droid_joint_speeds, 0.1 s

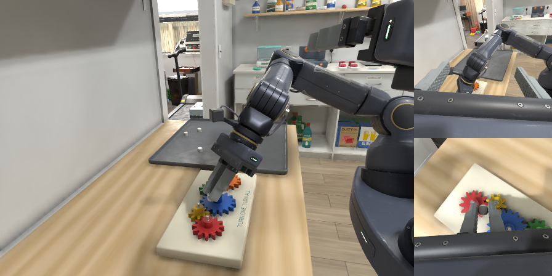R joints 1 66 65 95 83 -60 53, 510 138 100, 47 38 -80, 63 -78 0, 17. L joints 22 -20 -16 109 58 101 64, 289 243 391, 38 -92 -13, -92 -35 -20, 110. Torso joints 503. Camera 389 637 424, 23 -90 -36, -97 -23 -4

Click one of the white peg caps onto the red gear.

[-0.13, 0.05, -0.05, 0.00, -0.07, -0.02, 0.15, 1.00, 0.00, 0.00, 0.00, 0.00, 0.00, 0.00, 0.00, 0.00, 0.000]
